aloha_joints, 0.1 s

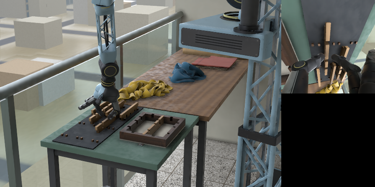R joints -21 79 -19 96 -34 -6 39, 728 9 64, 26 -18 -95, 94 26 21, 20, tips 0 -23 176, 30 122 159, 0 20 178, -30 123 159. Torso joints 865. Camera -655 1460 856, 59 -74 -32, -78 -63 0
[-0.372, 1.370, -0.326, 1.680, -0.595, -0.111, 0.689, 0.13, 0.000, -0.023, 0.176, 0.030, 0.122, 0.159, 0.000, 0.020, 0.178, -0.030, 0.123, 0.159, 0.865]

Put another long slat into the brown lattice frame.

[-0.367, 1.399, -0.323, 1.651, -0.591, -0.103, 0.687, 0.13, 0.000, -0.022, 0.176, 0.030, 0.126, 0.156, 0.000, 0.020, 0.178, -0.030, 0.125, 0.157, 0.865]
